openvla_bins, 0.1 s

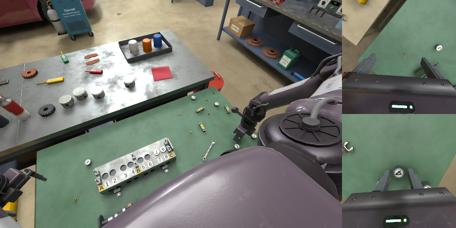R 366 120 852, 0 59 81, 75 -53 39, 43. L -499 283 546, 0 59 81, 41 -74 53, 110. Base. Head -36 54. Camera 790, 0 -59 -81

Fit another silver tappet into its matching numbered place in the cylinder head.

128 128 128 128 128 128 100 128 128 128 128 128 128 255 128 128 128 128 128
